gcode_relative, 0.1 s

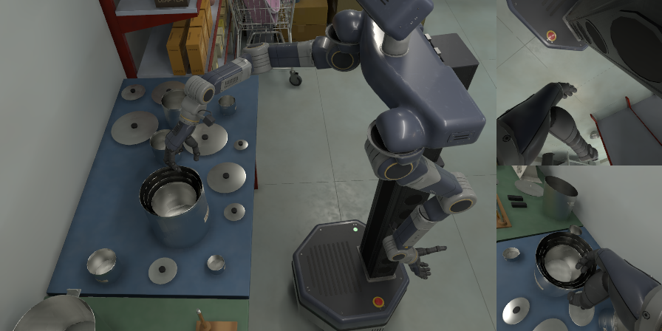R 605 -38 1065, -9 13 -99, 91 42 -3, 50, tips 15 15 124, 23 79 125, 6 79 125, -10 40 66, -21 39 59. L -210 193 646, -98 -1 -19, -19 0 98, 96, tips 15 21 118, 21 -115 119, 4 -115 120, -13 -116 117, -28 -113 96. Base. Camera 437 828 2051, -2 -64 -77, -99 11 -7

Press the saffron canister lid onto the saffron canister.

T1 G91 G1 X-11.5 Y-17.6 Z-5.5 A-0.3 B-0.6 C0.7 S48.9
T1 M100 (thumb) 0.0 -1.4 0.0
T1 M100 (index) 1.0 2.3 0.0
T1 M100 (middle) 0.0 1.6 0.0
